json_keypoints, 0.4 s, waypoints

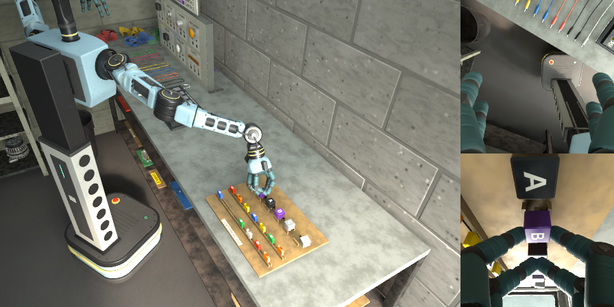R 81 -866 905, -22 -41 -88, 87 -48 0, 20, tips 18 -17 129, 19 18 130, -19 4 126, -19 -5 126. L 402 269 1262, 0 0 -100, 0 -100 0, 112, tips 19 66 131, 19 -66 131, -19 -66 131, -19 66 131. Base. Camera -778 -1250 1828, 66 41 -63, 53 -85 1
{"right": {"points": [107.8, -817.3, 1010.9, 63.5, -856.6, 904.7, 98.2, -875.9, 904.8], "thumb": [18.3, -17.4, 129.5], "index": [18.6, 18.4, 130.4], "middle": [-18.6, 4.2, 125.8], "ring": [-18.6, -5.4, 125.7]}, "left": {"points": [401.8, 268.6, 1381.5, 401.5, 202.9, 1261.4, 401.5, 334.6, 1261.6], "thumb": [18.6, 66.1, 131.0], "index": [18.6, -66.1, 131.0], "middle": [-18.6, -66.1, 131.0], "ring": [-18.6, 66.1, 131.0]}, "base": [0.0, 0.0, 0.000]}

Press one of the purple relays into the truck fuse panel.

{"right": {"points": [107.8, -816.9, 1019.0, 69.9, -859.8, 912.8, 91.8, -871.9, 912.9], "thumb": [18.3, 7.6, 117.4], "index": [18.6, -19.5, 107.4], "middle": [-18.6, -19.2, 110.4], "ring": [-18.6, 18.6, 109.7]}, "left": {"points": [401.7, 269.0, 1381.5, 401.5, 203.2, 1261.5, 401.4, 334.9, 1261.5]}, "base": [-0.2, -0.2, 0.000]}
